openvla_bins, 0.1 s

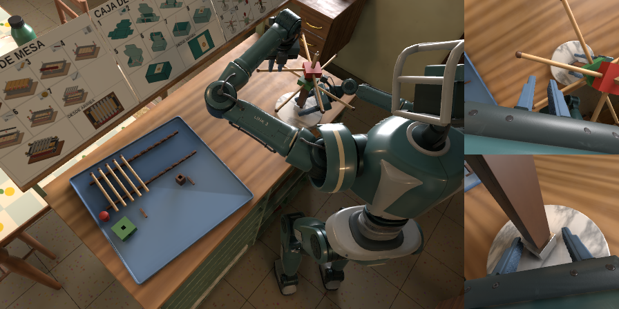R 280 -200 1397, -87 31 38, -7 -84 53, 67. L 148 -299 1154, -6 37 93, 100 -5 8, 22. Base. Camera 1916, 4 -54 -84

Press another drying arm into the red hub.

128 128 128 128 128 128 154 112 143 126 126 126 126 50 128 128 128
